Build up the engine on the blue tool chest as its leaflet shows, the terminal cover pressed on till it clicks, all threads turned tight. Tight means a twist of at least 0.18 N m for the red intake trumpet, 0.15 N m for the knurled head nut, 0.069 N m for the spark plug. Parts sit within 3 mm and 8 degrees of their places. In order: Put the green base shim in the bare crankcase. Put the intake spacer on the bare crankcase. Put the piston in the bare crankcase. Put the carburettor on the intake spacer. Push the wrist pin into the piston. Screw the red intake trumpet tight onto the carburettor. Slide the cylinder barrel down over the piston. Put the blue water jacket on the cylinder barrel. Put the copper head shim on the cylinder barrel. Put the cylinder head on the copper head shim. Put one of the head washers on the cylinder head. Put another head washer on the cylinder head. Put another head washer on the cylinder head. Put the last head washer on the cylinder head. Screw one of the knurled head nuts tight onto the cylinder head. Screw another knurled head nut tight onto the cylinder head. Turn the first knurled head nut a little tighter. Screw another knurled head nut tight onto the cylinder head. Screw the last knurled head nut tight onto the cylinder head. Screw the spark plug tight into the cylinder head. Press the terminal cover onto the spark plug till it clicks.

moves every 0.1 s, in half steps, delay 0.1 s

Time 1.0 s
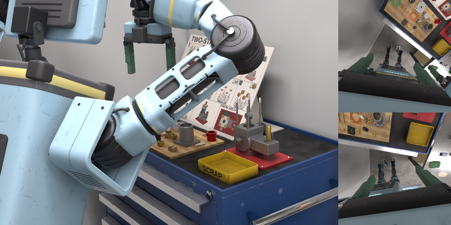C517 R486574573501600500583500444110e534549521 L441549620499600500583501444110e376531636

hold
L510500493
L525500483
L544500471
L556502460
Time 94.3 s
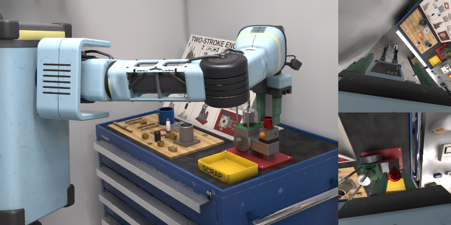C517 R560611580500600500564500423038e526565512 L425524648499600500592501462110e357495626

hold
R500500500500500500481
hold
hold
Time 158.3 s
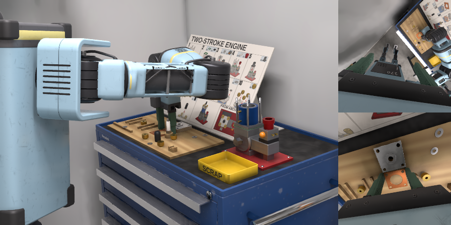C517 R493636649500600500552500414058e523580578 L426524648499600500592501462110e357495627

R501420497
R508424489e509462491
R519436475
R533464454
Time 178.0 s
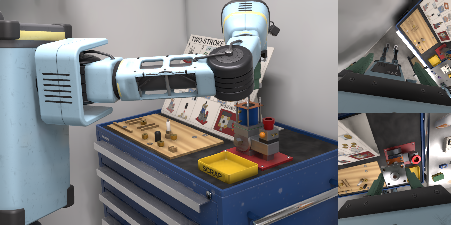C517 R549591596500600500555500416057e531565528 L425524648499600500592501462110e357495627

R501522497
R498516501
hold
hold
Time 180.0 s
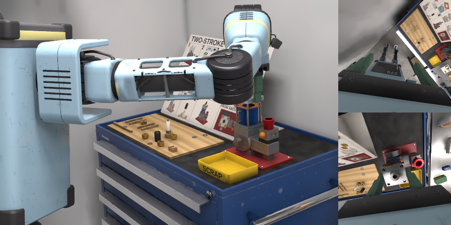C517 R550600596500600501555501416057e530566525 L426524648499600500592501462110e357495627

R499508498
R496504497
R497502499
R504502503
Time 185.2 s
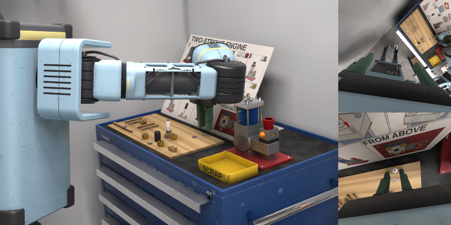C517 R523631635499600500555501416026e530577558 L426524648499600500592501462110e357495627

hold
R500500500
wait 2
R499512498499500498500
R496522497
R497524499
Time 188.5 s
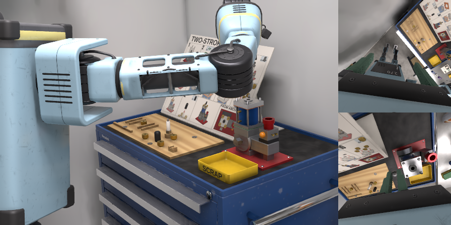C517 R547593607501600501547501412014e532566537 L425524648499600500592501462110e357495627

R549488446500504500500
R536496461
R523506475499502498500
R512514485
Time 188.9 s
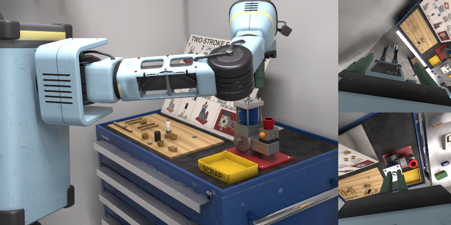C517 R556591596500600501544501410014e531565529 L425524647499600500592501462110e357495627

R505522493
R501524497
R500514500
R500504500
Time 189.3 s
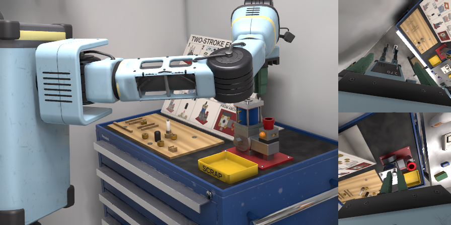C517 R557596594501600500544500410014e530566527 L425524648499600500592501462110e357495627

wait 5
R501502502
R501506502499502503500
R502510499
R502510499
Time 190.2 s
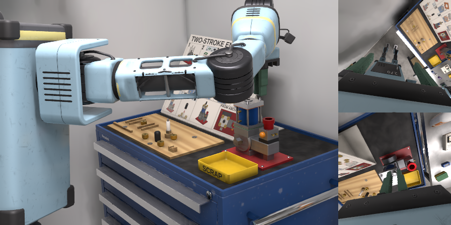C517 R557596595500600500543500410014e530566527 L425524648499600500592501462110e357495627

R500510500
R500508500
R500506500
R500508500
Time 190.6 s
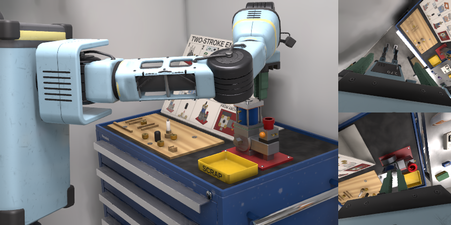C517 R558598595500600500543500410014e530566527 L425524647499600500592501462110e357495627

R500510500
R500510500
R500508500
hold
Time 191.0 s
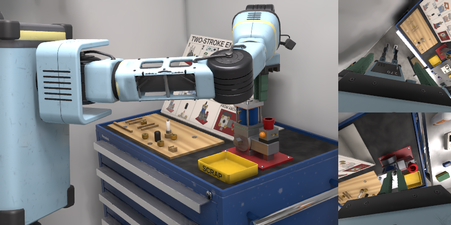C517 R558600594500600500543500410014e530566526 L426524648499600500592501462110e357495627

hold
R500500500500500500510
R500500500500500500508
hold
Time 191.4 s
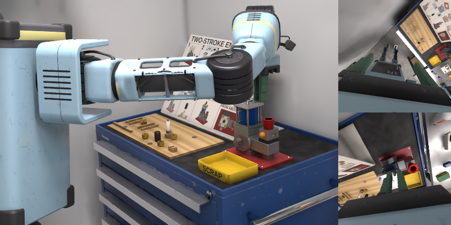C517 R558600594500600500543500410021e530566526 L425524648499600500592501462110e357495627

hold
hold
hold
hold
hold
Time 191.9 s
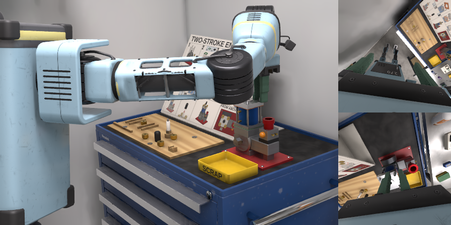C517 R558600594500600500543500410022e530566526 L425524648499600500592501462110e357495627

hold
R500480500
R499462503
R491456509
R479466520500498500500e504490521
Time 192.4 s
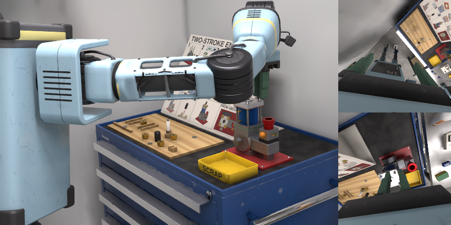C517 R557596595500600500543500410022e530566527 L426524647499600500592501462110e357495627

R456484538500496500500e504490525
R440502553500496500500
R429518563500496500500
R424526568500494500500
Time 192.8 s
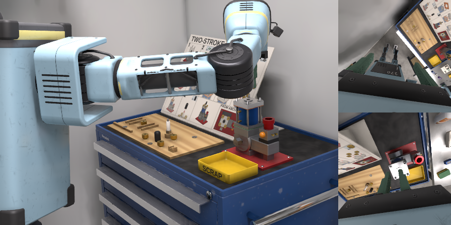C517 R549592602500600500545500411022e531564532 L425524647499600500592501462110e357495626

R426540562501494502500
R432556557501494502503
R440570550500494500500
R444578549500494500500
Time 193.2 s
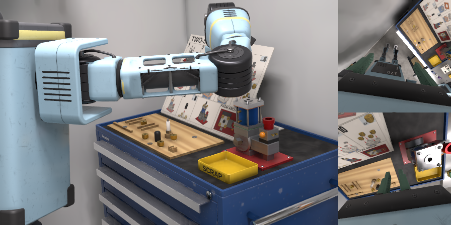C517 R533601616500600500549500413023e532567542 L425524648499600500592501462110e357495626

R445580546501494502500e499518538
R447578545501494502500
R453568540500496500500
R459558534500496500500
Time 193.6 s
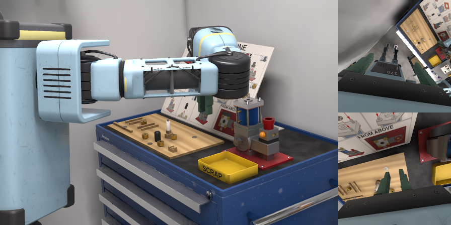C517 R521618626499600500553500415025e532572550 L426524648499600500592501462110e357495627

R472544523
R483532515
R493526508
R496522502
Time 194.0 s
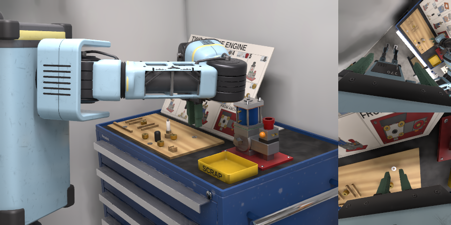C517 R514628632499600500554500416025e531576557 L425524648499600500592501462110e357495626

R499514498
R500504500
hold
hold
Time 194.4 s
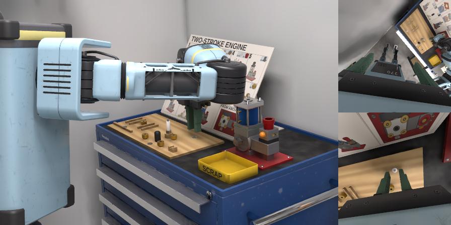C517 R514631632499600500554500416025e530577557 L425524648499600500592501462110e357495627

hold
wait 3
R500512500502498499500
R499522498
R501524497
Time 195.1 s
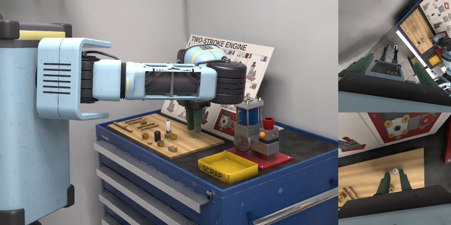C517 R514633632500600501555501416025e530577557 L425524648499600500592501462110e357495627

R502520499
R500518500
R498512501
R500506500
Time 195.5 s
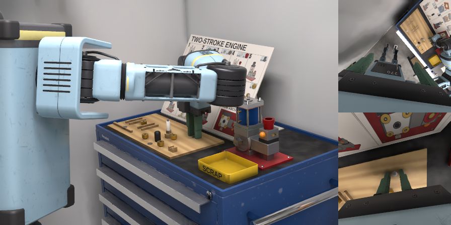C517 R514637632500600501555501416025e530579556 L425524648499600500592501462110e357495627

hold
hold
R500504500500500500481
hold
hold
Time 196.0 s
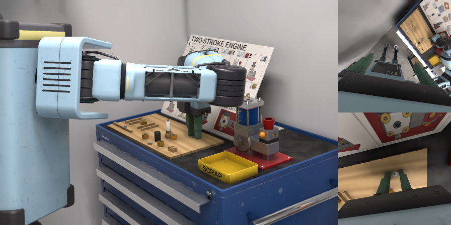C517 R514637632500600500555500416024e530579556 L425524648499600500592501462110e357495627

hold
hold
hold
R499484503
R500464500
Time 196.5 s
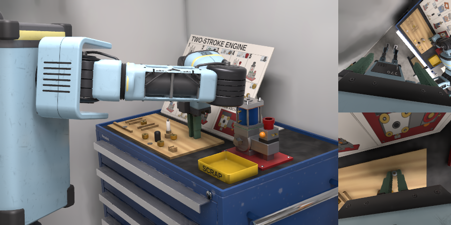C517 R514637631500600500555500416014e530579556 L425524647499600500592501462110e357495627

R510442488
R520432474500502500500
R534426460500504500500
R542426450500506500500
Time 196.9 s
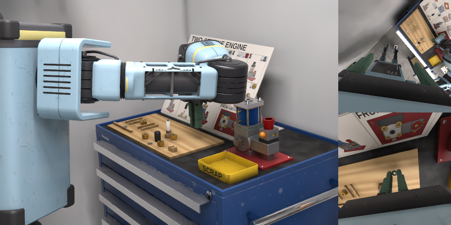C517 R516626629500600501554501416014e531575553 L425524648499600500592501462110e357495627

R544426446498508501500
R544426446498506501500
R545424448500506500500
R544426446500506500500
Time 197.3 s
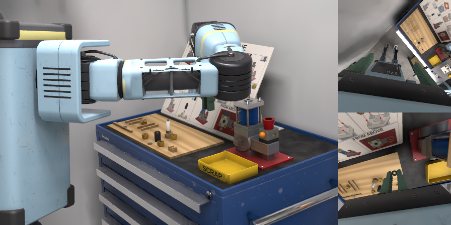C517 R526610618500600501550501414014e532569542 L426524648499600500592501462110e357495627

R547432442498506501500
R551442441497508499500
R546458445499506498500
R539476453500504500500
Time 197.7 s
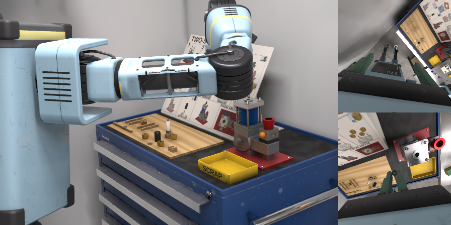C517 R536595605500600501546501411014e531566533 L425524648499600500592501462110e357495627

R528494466
R517510480500502500500
R508520494
R502522499
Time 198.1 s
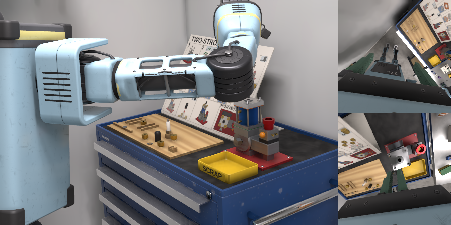C517 R542593598500600501544501410014e530565526 L425524647499600500592501462110e357495627

R500516500
hold
hold
hold
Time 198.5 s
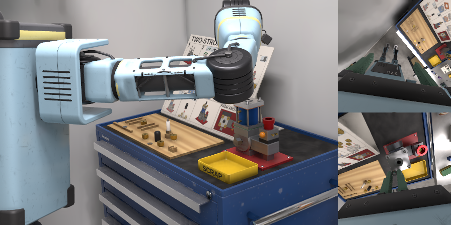C517 R543596597500600501544501410014e530566525 L425524647499600500592501462110e357495627

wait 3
R498502501
R496506502499500498500
R496508500
R498510501
R500508500
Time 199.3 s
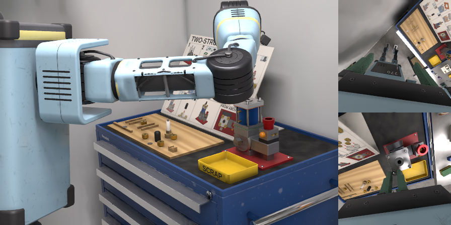C517 R542597598501600501544500410014e530566525 L425524648499600500592501462110e357495627

R500508500
R500508500
R500500500
hold
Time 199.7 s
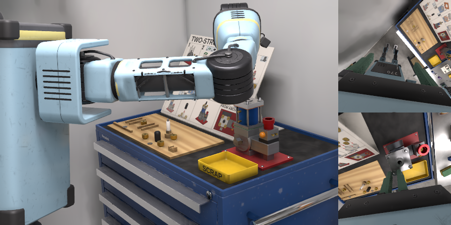C517 R542598598501600501544500410014e530566525 L425524647499600500592501462110e357495626

hold
hold
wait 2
R500498500
R500494500
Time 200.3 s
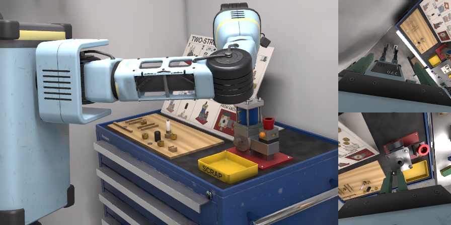C517 R542598598501600501544500410014e530566525 L425524648499600500592501462110e357495627

hold
hold
hold
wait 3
R500502500498502501500
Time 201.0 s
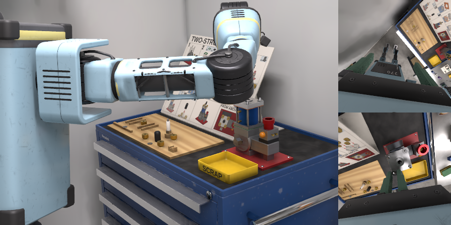C517 R542597598501600501544500410014e530566525 L425524648499600500592501462110e357495627

R501504497
R501506497
R500506500501500502500
R500506500
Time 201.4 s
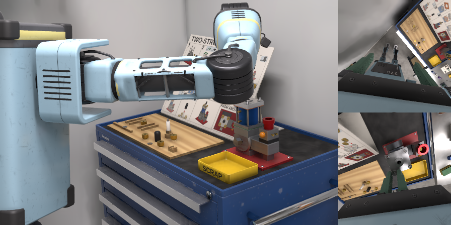C517 R542598597500600500543500410014e530566525 L425524648499600500592501462110e357495627

R500508500
R500508500
R500508500
R500506500
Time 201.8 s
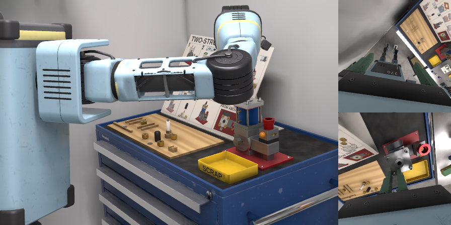C517 R542600597499600500543500410014e530566525 L425524648499600500592501462110e357495627

hold
hold
R500502500500500500510
R500502500500500500508
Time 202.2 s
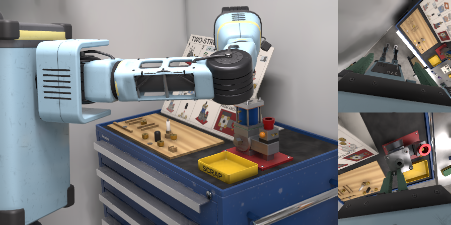C517 R542600597499600500543500410015e530566524 L425524648499600500592501462110e357495627

hold
hold
hold
hold
R502482499
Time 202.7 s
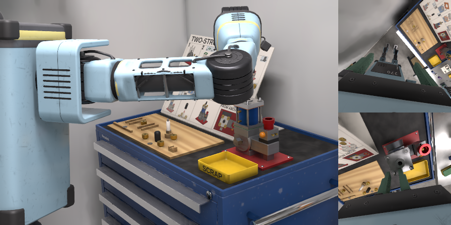C517 R542600598500600500543500410022e530566524 L425524648499600500592501462110e357495627

R500464500
R491458505
R478468509500498500500
R458490519
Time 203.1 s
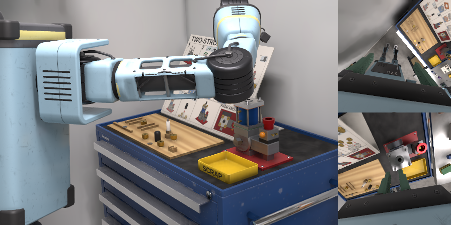C517 R541594598499600500543501410022e530566526 L426524647499600500592501462110e357495627

R439512526500496500500
R424530532
R416540534500494500500
R416546534498494501500
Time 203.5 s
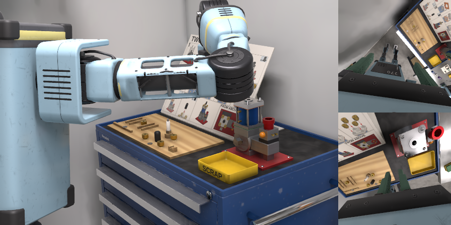C517 R527597604500600500546500411022e531566530 L425524648499600500592501462110e357495627

R417548535501494502500
R417550535501494502500
R416548534e503512550
R417548535500496500500e500512558
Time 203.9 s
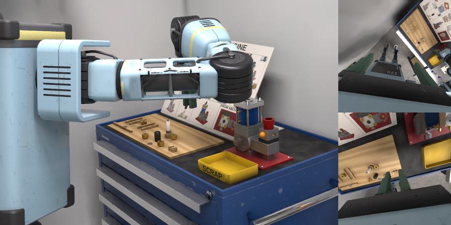C517 R508608611500600500550500413022e532569539 L426524648499600500592501462110e357495627

R417546535500494500503
R418546533501494502500
R421546531501494502500
R437538525
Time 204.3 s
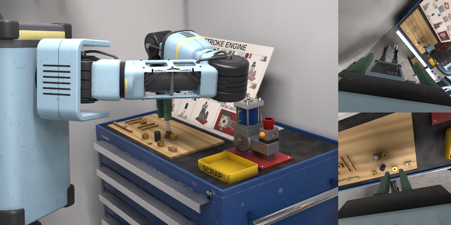C517 R491618619500600500553500415025e531573552 L425524648499600500592501462110e357495626

R452528520500498500500
R469522514500498500500
R481520507
R490520503
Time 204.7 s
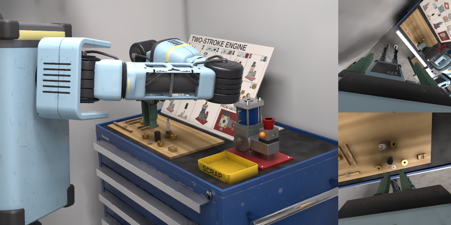C517 R481624623500600500554500416025e529578563 L425524648499600500592501462110e357495626

R496520502
R500514500
hold
hold
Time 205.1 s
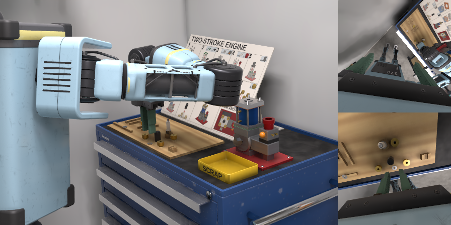C517 R480627623500600500554500416025e529580564 L426524648499600500592501462110e357495626

hold
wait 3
R501516502
R501534502500498500500
R500542500
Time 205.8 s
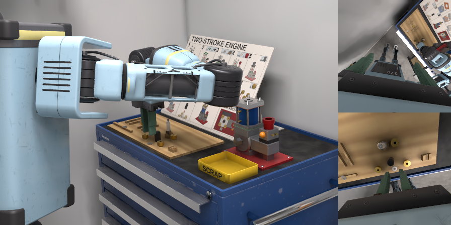C517 R480630623500600500555500416025e529580563 L425524648499600500592501462110e357495626

R501538502
R500528500
R500516500
R500508500
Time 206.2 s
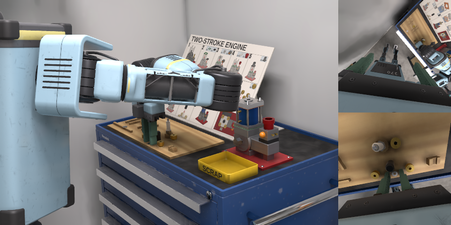C517 R481637623500600500555500417025e528584563 L426524648499600500592501462110e357495626

hold
hold
R500504500500500500481
hold
hold
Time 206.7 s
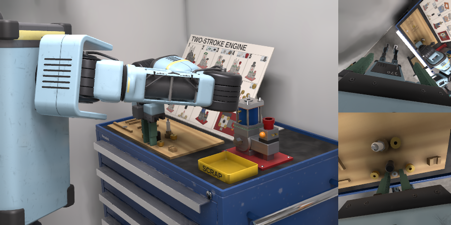C517 R480637623500600500555500417025e528584563 L425524648499600500592501462110e357495626

hold
hold
hold
R500482500
R502458499e504476500
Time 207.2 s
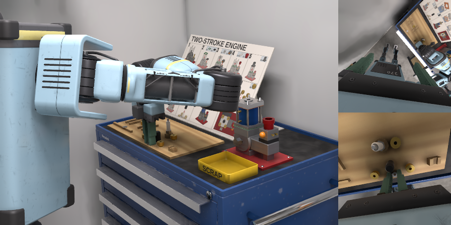C517 R480637623500600500555500417014e528584563 L425524647499600500592501462110e357495626

R510430497e509464495
R520416490e511460486
R544424476500498500500
R570436465500496500500
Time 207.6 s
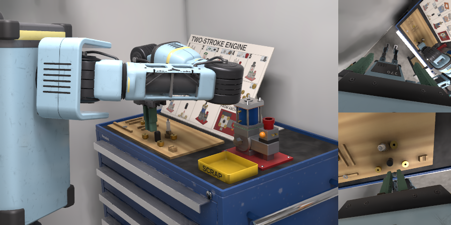C517 R483624622500600500555500417014e530577562 L425524648499600500592501462110e357495627

R586448457498494501500
R589452455500494500500
R587454456500496500500
R588454457500496500500
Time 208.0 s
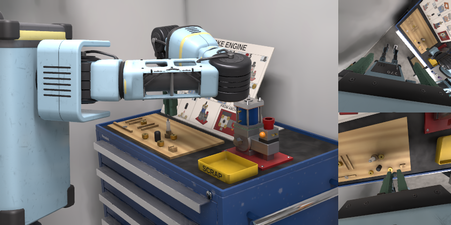C517 R500611613499600501558501419014e532571545 L426524647499600500592501462110e357495627

R590454457499494498500
R589454455
R589456455499496498500
R589458455500494500500
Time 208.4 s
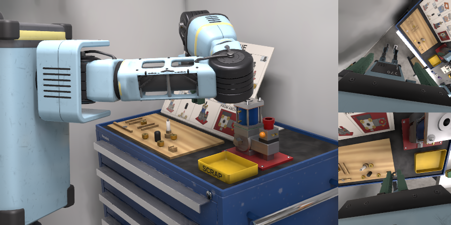C517 R519601604499600501561501421014e531567530 L425524648499600500592501462110e357495627

R591464454500494500500
R589470455499496498500
R577480461499496498500
R561488469
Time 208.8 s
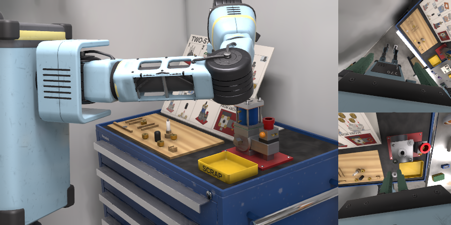C517 R539593594499600501564501423014e529565522 L425524647499600500592501462110e357495627

R541502479
R523514488
R511522495
R504522498
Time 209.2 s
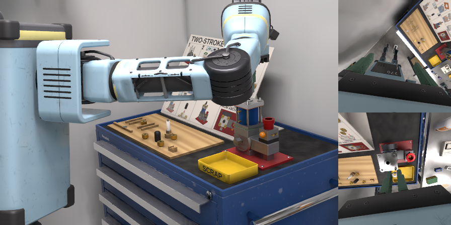C517 R548593589499600500565501424014e528565520 L425524648499600500592501462110e357495627

R500514500
R500506500500498500500
hold
hold
